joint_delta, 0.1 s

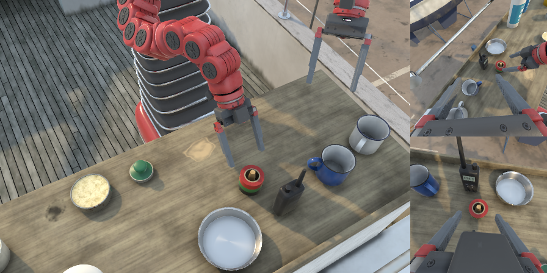R joints -15 7 21 27 35 -31 22, 677 -143 110, 56 3 -83, 5 -100 0, 80. L joints -16 16 27 24 73 -33 159, 698 43 291, 50 -47 -73, -76 -64 -11, 80. Torso joints 737. Camera 1039 -456 839, -51 28 -81, 48 88 0

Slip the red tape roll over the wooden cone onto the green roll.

R581497485543532458535501 L500500500500500500500500
